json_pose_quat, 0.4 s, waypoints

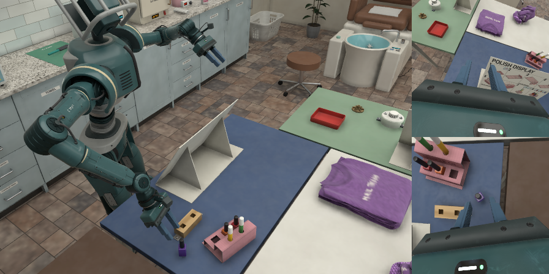R 351 -503 918, 47 -15 -87, -29 -96 0, 40. L 474 216 1195, 72 -34 -61, -43 -90 0, 40. Base. Camera 535 -1244 1841, -7 81 -59, 100 8 -2
{"right": {"position": [0.351, -0.503, 0.918], "rotation": [0.039, 0.957, -0.140, 0.253], "gripper": 0.040}, "left": {"position": [0.474, 0.216, 1.195], "rotation": [0.095, 0.875, -0.199, 0.430], "gripper": 0.040}, "base": [0.000, 0.000, 0.000]}

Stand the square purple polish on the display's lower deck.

{"right": {"position": [0.375, -0.503, 0.857], "rotation": [0.039, 0.957, -0.140, 0.252]}}
